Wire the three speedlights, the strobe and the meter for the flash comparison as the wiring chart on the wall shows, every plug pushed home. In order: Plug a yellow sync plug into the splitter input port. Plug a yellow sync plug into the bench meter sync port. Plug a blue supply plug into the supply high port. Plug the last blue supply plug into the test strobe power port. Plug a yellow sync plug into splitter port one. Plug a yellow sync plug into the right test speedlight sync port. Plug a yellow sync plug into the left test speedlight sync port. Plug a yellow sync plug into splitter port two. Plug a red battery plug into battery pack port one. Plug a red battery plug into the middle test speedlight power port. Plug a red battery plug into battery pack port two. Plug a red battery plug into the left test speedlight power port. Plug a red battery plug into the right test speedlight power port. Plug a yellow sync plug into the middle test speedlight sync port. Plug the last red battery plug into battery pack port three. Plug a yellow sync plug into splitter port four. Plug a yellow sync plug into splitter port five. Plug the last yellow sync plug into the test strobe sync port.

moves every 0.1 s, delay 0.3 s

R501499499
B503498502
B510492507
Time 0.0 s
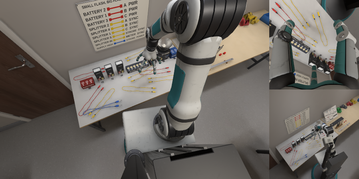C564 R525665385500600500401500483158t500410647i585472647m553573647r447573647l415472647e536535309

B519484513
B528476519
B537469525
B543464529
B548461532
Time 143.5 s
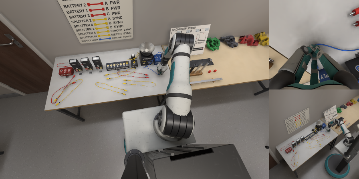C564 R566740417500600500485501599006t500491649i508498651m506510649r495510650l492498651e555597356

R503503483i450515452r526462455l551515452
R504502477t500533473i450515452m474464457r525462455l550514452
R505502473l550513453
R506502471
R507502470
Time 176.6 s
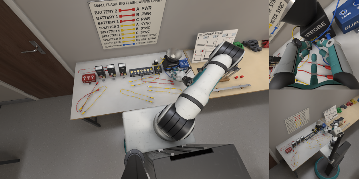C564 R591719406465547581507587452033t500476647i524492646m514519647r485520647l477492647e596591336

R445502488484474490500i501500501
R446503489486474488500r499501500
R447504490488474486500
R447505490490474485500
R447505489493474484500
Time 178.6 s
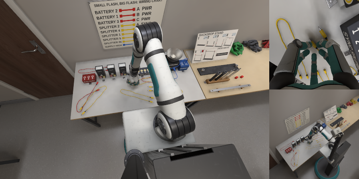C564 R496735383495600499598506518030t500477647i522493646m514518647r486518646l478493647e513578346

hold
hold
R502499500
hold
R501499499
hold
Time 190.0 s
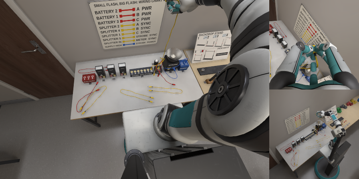C564 R540569399449544574586526544007t500491641i509497640m509508642r491508642l491497641e536528259

hold
hold
hold
R501531500
R501552500
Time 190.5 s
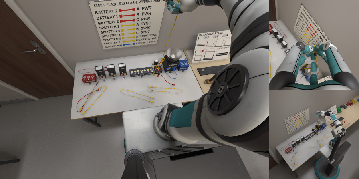C564 R540569399449544574586526544007t500491641i509497640m509508642r491508642l491497641e536528259

R501514500
R501466499
R500489498
R500532498
R501510501
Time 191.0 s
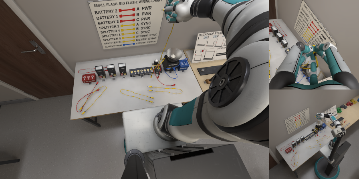C564 R540576399448543574586526544007t500491641i509497640m509508642r491508642l491497641e536528260

R502467501
R501490499
R501533498
R501510500
R501462500
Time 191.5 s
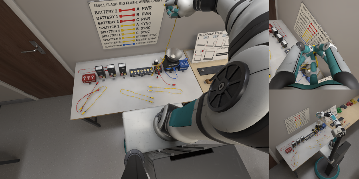C564 R540572399449543574586526544007t500491641i509497640m509508642r491508642l491497641e536528259

R500458498
R500483498
hold
hold
hold
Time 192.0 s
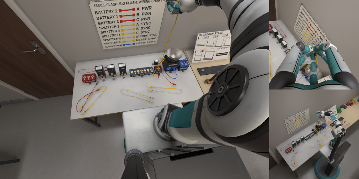C564 R540569399449544574586526544007t500491641i509497640m509508642r491508642l491497641e536528259

hold
hold
hold
hold
hold
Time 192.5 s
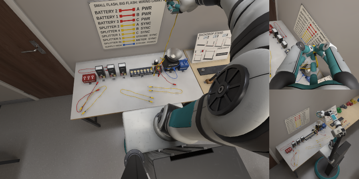C564 R540569399449544574586526544007t500491641i509497640m509508642r491508642l491497641e536528259

hold
hold
hold
hold
hold
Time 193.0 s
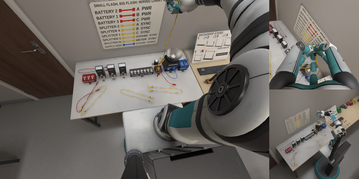C564 R540569399449544574586526544007t500491641i509497640m509508642r491508642l491497641e536528259

hold
hold
hold
hold
hold
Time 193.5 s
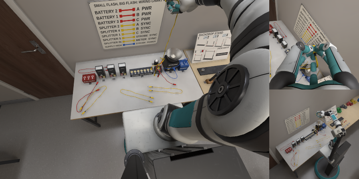C564 R540569399449544574586526544007t500491641i509497640m509508642r491508642l491497641e536528259

hold
hold
hold
hold
hold
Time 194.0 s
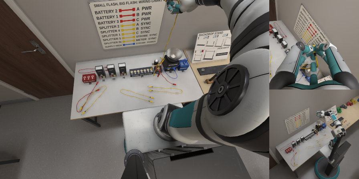C564 R540569399449544574586526544007t500491641i509497640m509508642r491508642l491497641e536528259

hold
hold
hold
hold
hold
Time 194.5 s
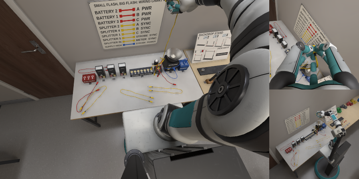C564 R540569399449544574586526544007t500491641i509497640m509508642r491508642l491497641e536528259

hold
hold
hold
hold
hold
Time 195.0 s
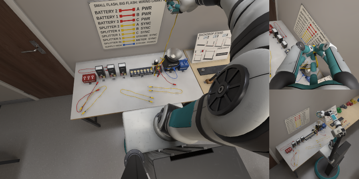C564 R540569399449544574586526544007t500491641i509497640m509508642r491508642l491497641e536528259

hold
R494499500500499500500
R485498501500497500500
R475499502500494500500
R468500504500492500500
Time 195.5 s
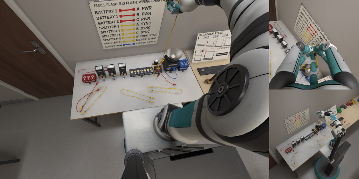C564 R540569399449544574586526544007t500491641i509497640m509508642r491508642l491497641e536528259

R465503504499491500500
R466506504498491500500
R468512503497492501500
R471517502496493501500
R476523499495494501500
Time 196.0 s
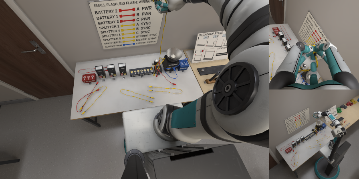C564 R524570400440545566580526554007t500491641i509497640m509508642r491508642l491497641e538528260

R482528495494495501500
R487531490493496502500
R491532486493497501500
R492530483496495498500
R493528480499492495500
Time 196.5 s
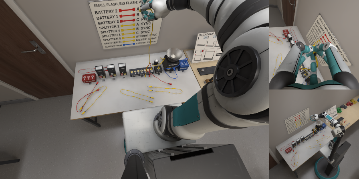C564 R510582400432549555573533560007t500491641i509497640m509508642r491508642l491497641e540527267

R493527478501490493500
R493527477502488492500
R492527476503487492500
R491526477504486492500
R490526478504484492500
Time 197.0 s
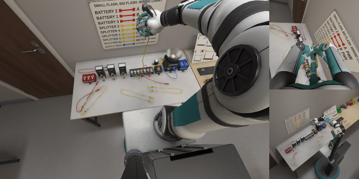C564 R505598390430556544567530568006t500491641i509497640m509508642r491508642l491497641e540527267

R491527479504482492500
R490528480505481492500
R489529481505480492500
R488528483506479493500
R488528485506478494500
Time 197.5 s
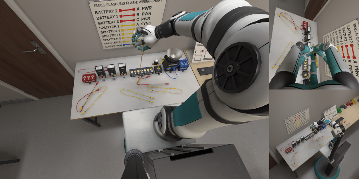C564 R500613378428564528547515587006t500491641i509497640m509508642r491508642l491497641e541527269

R490523489504481495500
R492516493503486497500
R497508496502492498500
hold
hold
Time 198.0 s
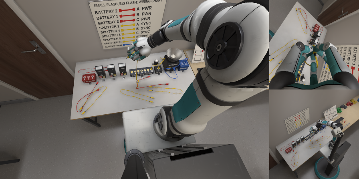C564 R493627370429570510517503599006t500491641i509497640m509508642r491508642l491497641e541527279

R501499499
hold
hold
hold
hold
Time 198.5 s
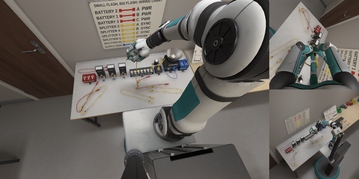C564 R492629369430571506510501600006t500491641i509497640m509508642r491508642l491497641e540527281

hold
hold
R508504493501499500500
R515510485502496499500
R520519477503491498500
R520527471503486497500
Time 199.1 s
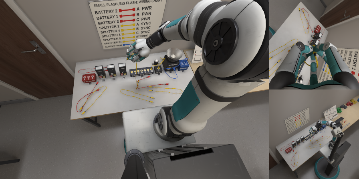C564 R493629368430571506509501600006t500491641i509497640m509508642r491508642l491497641e540527281

R514534471503479497500
R507538475504474498500
R500538481504472500500
R495535486504471502500
R491532492504471503500
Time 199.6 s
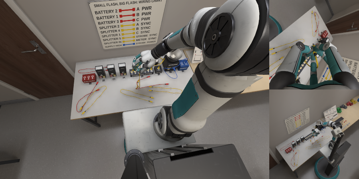C564 R501643355433574492484496599006t500491641i509497640m509508642r491508642l491497641e541528284

R489529496505472504500
R488527499506472504500
R487526502507472505500
R486525505507473507500
R486524508508474508500
